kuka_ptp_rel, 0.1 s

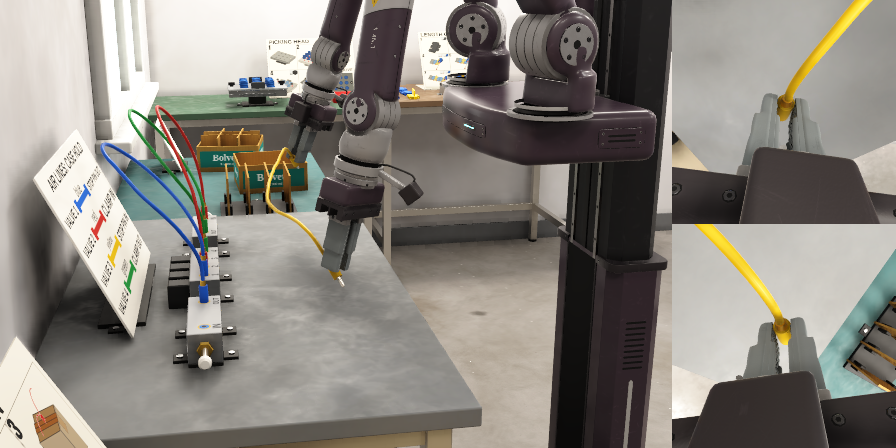R joints 27 8 57 97 -72 -4 -1, 400 -340 169, 33 -8 -94, 68 -68 29, 13. L joints 15 23 43 103 -63 -5 2, 408 265 133, 23 -2 -97, -70 -70 -16, 13. Torso joints 869. Base. Camera 581 1440 532, -14 -95 -28, -99 15 -1

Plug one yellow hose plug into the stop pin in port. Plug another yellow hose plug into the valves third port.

R: PTP_REL {A1 0.18, A2 -0.06, A3 -0.15, A4 0.21, A5 1.51, A6 -2.76, A7 1.47}
R: GRIP(0.0)
L: PTP_REL {A1 1.44, A2 0.99, A3 -1.47, A4 0.52, A5 -0.23, A6 -2.98, A7 1.19}
L: GRIP(0.0)
